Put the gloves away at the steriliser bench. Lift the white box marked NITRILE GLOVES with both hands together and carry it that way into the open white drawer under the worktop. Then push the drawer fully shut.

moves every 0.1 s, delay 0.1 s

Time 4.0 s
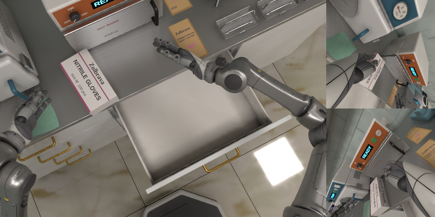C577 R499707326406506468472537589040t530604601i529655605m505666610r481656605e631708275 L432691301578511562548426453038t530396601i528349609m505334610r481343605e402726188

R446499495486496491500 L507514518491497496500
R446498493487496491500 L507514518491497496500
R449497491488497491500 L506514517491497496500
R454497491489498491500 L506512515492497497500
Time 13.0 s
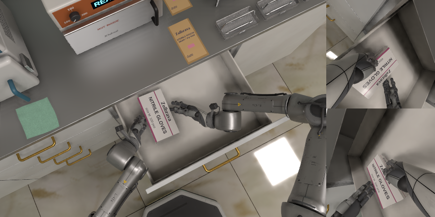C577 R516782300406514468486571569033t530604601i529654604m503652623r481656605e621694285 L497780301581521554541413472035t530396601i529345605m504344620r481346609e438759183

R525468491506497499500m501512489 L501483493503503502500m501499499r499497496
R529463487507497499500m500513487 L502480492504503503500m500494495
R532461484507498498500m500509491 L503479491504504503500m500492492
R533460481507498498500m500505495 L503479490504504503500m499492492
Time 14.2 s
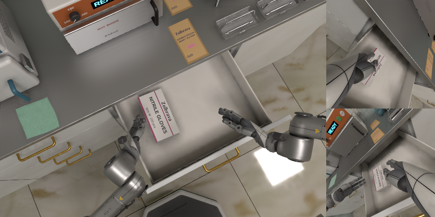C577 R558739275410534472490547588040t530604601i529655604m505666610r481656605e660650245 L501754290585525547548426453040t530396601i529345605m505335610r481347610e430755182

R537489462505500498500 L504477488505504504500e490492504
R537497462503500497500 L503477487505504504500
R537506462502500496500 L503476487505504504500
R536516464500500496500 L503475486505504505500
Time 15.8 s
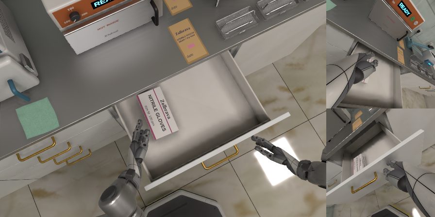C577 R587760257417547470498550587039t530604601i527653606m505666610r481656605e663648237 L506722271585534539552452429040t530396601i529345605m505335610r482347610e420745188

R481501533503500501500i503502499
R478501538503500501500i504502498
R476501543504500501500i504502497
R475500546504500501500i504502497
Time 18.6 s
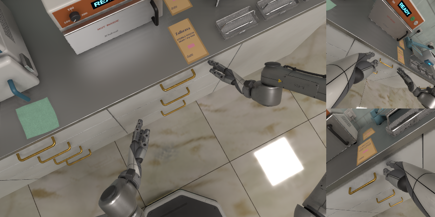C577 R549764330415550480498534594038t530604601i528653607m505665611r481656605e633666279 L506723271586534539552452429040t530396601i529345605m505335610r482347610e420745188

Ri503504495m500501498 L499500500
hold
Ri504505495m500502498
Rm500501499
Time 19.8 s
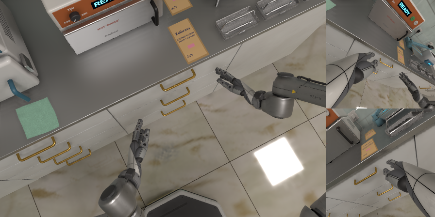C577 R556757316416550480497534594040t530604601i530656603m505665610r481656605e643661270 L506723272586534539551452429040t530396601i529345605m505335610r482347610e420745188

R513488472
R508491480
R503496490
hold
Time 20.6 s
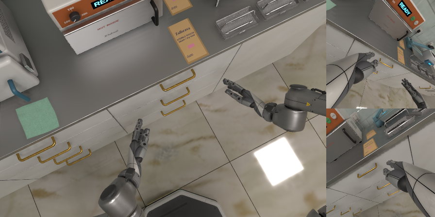C577 R561753306416549479496534594040t530604601i529655604m504665610r481656605e651656260 L506723272586534539552452429040t530396601i529345605m505335610r482347610e420745188

R499499498
hold
hold
hold
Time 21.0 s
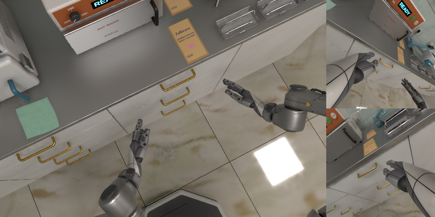C577 R561753306416549479496534594040t530604601i529655604m504665610r481656605e651656260 L506723272586534539552452429040t530396601i529345605m505335610r482347610e420745188

hold
hold
hold
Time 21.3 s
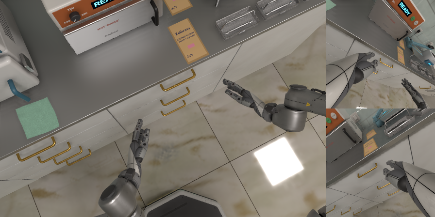C577 R561753306416549479496534594040t530604601i529655604m504665610r481656605e651656260 L506723272586534539552452429040t530396601i529345605m505335610r482347610e420745188

hold
hold
hold
hold
hold
hold
hold
hold
hold
hold
hold
hold
hold
hold
hold
hold
hold
hold
hold
hold
hold
hold
hold
hold
Lr500501500
Lr499497496
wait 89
Lr500497496
hold
hold
hold
hold
hold
hold
hold
hold
hold
hold
hold
hold
hold
hold
hold
hold
hold
hold
hold
hold
hold
hold
hold
hold
hold
hold
hold
hold
hold
hold
hold
done
